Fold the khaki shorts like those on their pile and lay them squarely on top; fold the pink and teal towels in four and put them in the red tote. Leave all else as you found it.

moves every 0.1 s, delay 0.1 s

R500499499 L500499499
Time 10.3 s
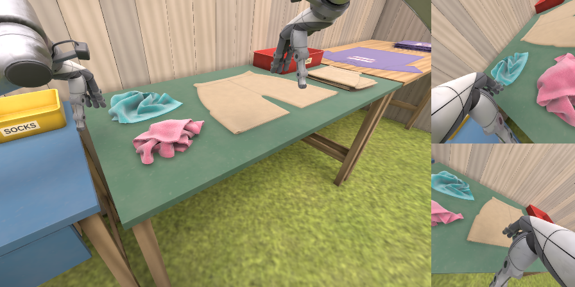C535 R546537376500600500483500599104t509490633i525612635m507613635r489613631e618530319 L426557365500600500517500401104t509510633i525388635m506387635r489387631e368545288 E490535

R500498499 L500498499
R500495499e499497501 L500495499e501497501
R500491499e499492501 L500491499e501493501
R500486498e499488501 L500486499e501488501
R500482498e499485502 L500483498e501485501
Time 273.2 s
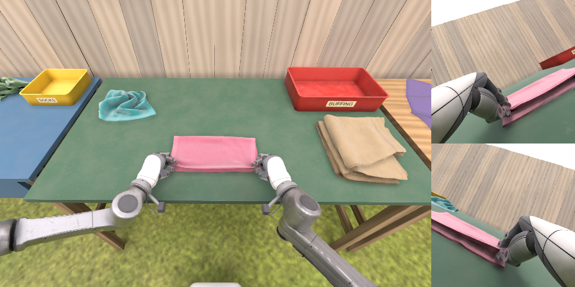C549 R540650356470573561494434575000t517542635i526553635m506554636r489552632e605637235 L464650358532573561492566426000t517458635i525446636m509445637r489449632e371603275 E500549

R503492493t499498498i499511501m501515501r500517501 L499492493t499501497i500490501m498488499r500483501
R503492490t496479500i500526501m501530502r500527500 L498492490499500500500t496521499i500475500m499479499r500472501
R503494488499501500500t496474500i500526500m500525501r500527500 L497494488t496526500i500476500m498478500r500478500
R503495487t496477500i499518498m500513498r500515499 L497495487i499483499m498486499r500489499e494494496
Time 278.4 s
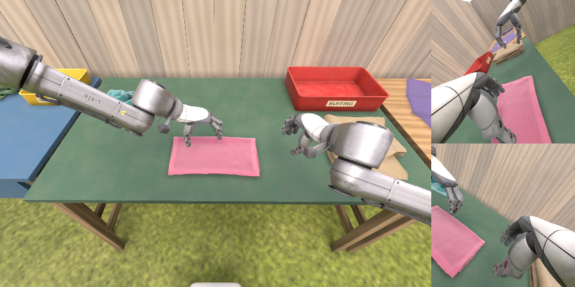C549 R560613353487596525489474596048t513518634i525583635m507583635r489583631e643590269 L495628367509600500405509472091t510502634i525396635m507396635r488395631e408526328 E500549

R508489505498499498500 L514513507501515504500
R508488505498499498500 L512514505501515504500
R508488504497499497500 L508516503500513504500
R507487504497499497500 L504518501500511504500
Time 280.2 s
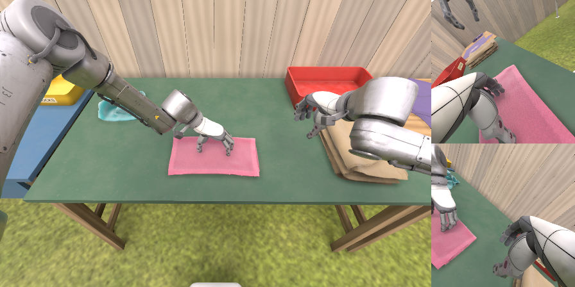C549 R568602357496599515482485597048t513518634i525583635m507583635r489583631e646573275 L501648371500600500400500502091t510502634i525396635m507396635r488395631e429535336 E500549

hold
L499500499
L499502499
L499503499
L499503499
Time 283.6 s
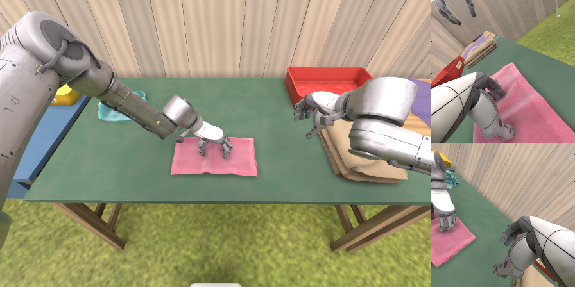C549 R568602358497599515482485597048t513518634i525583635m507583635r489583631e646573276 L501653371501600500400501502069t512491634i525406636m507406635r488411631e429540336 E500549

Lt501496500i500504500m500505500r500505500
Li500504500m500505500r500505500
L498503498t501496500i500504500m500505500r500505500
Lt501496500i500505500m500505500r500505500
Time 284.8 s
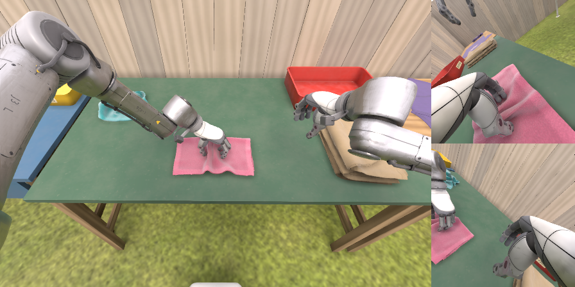C549 R568602358497599515482485597048t513518634i525583635m507583635r489583631e646573276 L501653371500600500400500502050t513484634i525417636m507419635r489430632e429539336 E500549

Lt501495500i500505500m500504500r500506500
Lt501494500i500506500m500504500r500506500
Lt501494500i500506500m500504500r500506500
Lt501494500i500506500m500504501r500506499
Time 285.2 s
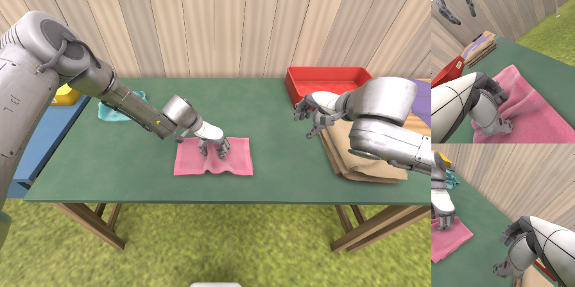C549 R568602358497599515482485597048t513518634i525583635m507583635r489583631e646573276 L501653371500600500400500502042t513480634i525422636m507424635r489436632e429539336 E500549

Lt501494500i500506500m500504501r500507499
Lt501494500i500506500m500504501r500507499
Lt501493500i500507500m500505500
Lt501492500i500507500m500506500r500506500
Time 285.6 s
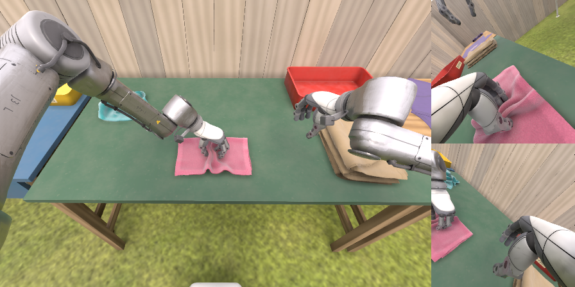C549 R568602358497599515482485597048t513518634i525583635m507583635r489583631e646573276 L501653371500600500400500502034t514478635i525427636m507428636r489443632e429539336 E500549

Lt501492500i500508500m500506500r500506500
Lt501497499i499509499m500506500
Li499509499m500506500
L498503499i500509499m500506500
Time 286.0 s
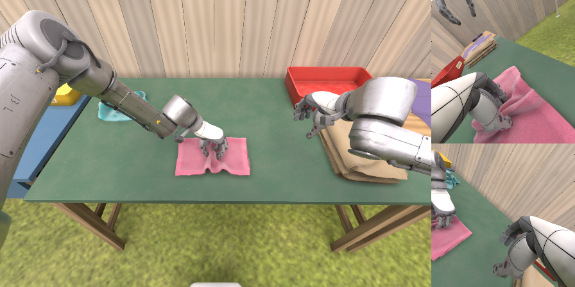C549 R568602358497599515482485597048t513518634i525583635m507583635r489583631e646573276 L501653371500600500400500502026t514477635i525434636m507435636r488447632e429539336 E500549

L498503499i500508499m500506499
Li500508499m500506499
Li499508499m500506500r500501499
Li499502499m500505500
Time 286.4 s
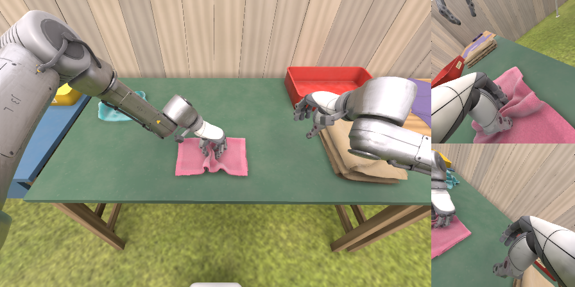C549 R568602358497599515482485597048t513518634i525583635m507583635r489583631e646573276 L501653371500600500400500502022t514477634i526440636m507439636r489448632e430539336 E500549

Lm499506500
Lt501494500i500501499m499502499
Lt502483497i499510497m499504497
L498502499t503471493i497516495m500507496
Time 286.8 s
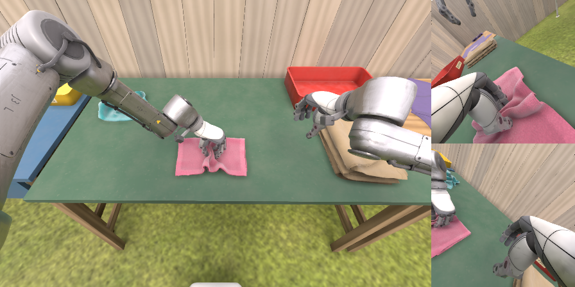C549 R568602358497599515482485597048t513518634i525583635m507583635r489583631e646573276 L501653371500600500400500502018t514476635i525442635m506442635r488448631e430539336 E500549

Lt504462487i496521492m500511495
L498502498t504464488
Lt504464487i497519491m499511495
L499503498t504464487i499519491m498511495
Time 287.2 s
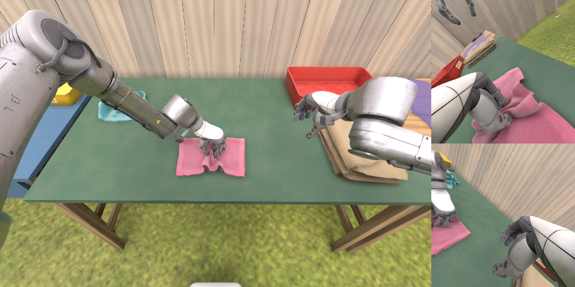C549 R568602358497599515482485597048t513518634i525583635m507583635r489583631e646573276 L501653371500600500400500502011t515472634i521446635m507444635r488447632e430539336 E500549

Lt504463487i498520491m498512495
Lt504463487
Lt504462486m500512495
L498502499t505461486m500513495
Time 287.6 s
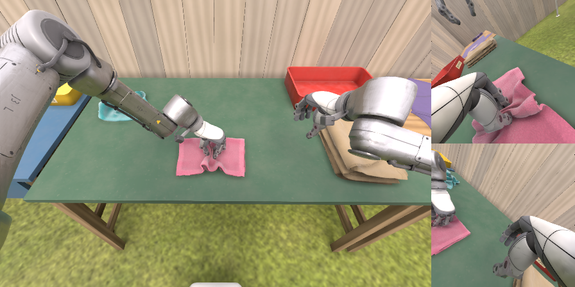C549 R568602358497599515482485597048t513518634i525583635m507583635r489583631e646573276 L501653371500600500400500502010t515473634i526448635m507445635r488447632e430539336 E500549

Lt505461486
L498503498t505460485
Lt505459485
Lt505459485
Lt505459485
Lt505459485m496513494
Lt505459485
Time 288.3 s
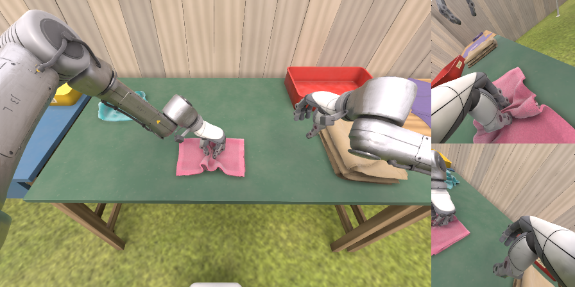C549 R568602358497599515482485597048t513518634i525583635m507583635r489583631e646573276 L501653371500600500400500501009t515473635i526448635m508446636r488447632e429539336 E500549

Lt505459485
Lt505459485
Lt505459485
Lt505459485
Lt505459485
Lt505459485
L499502499t505459485
Lt505459485
L498503499t505459485
Lt505459485
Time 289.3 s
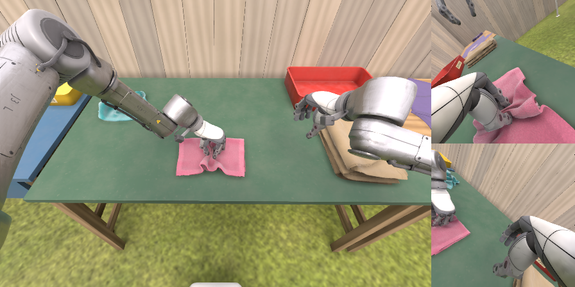C549 R568602358497599515482485597048t513518634i525583635m507583635r489583631e646573276 L501652371500600500400500502009t515472635i526448635m507446637r488447632e430539336 E500549

Lt505459485
Lt505459485
Lt505459485
Lt505459484
Lt505459484
Lt505459484
Lt505459485
Lt505459485
Lt505459484
Lt505459484
Lt505459484
Lt505459484
Lt505459484
Lt505459484
Lt505459484
Lt505459484
Lt505459484
Lt505459484
Lt505459484
Lt505459484
Lt505459484
Lt505460486i494518492m498512494r500501500
Lt502475494i498502499m499498499r500488503
Lt497507501i502471504m500469502r500464503
Lt495528499i503455502m500450500r500453500
Lt495535498i500456500m500455499r501462497
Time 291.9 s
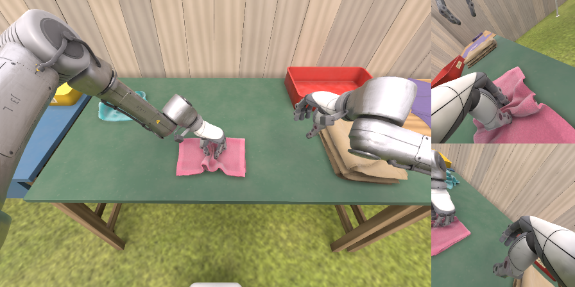C549 R568602358497599515482485597048t513518634i525583635m507583635r489583631e646573276 L501652371500600500400500502055t512486636i527417639m507412638r488408635e430539336 E500549

L500503498t495534495i496465496m499467496r501476495
Lt497522494i495473492m499479494r500489497
Lt498514496i496480493m499486496r500496499
Li498487495
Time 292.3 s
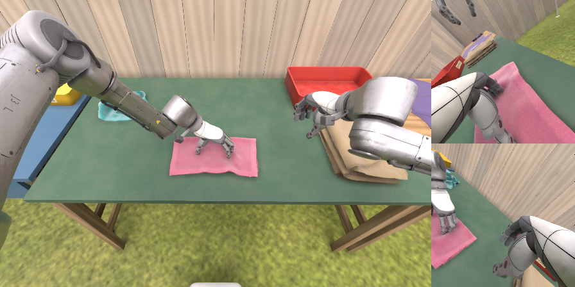C549 R568602358497599515482485597048t513518634i525583635m507583635r489583631e646573275 L501653371500600500400500502104t508515631i522383631m506386632r489392631e429539336 E500549

L499500498t500501500i500495498m500497500
L499501498t500497501i502508503m500500501
Lt501489503i503515505m501506503r500504500
L499501499t501483504i502517505m501509503r500506500
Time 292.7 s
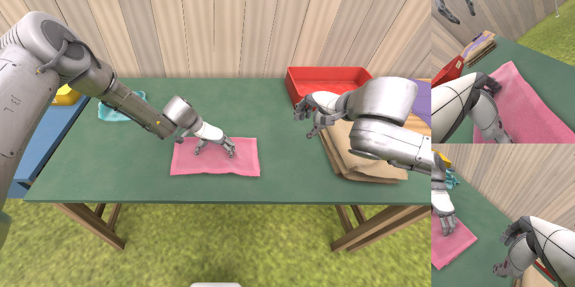C549 R568602357497599515482485597048t513518634i525583635m507583635r489583631e646573275 L501653371500600500400500502104t509511632i524389634m506387634r489394631e429540336 E500549

Lt501482504i501514504m500509503
Lt500487502i501509502r500503500
L498503499t500493501
Lt499498500i501503500m500502500r500501500
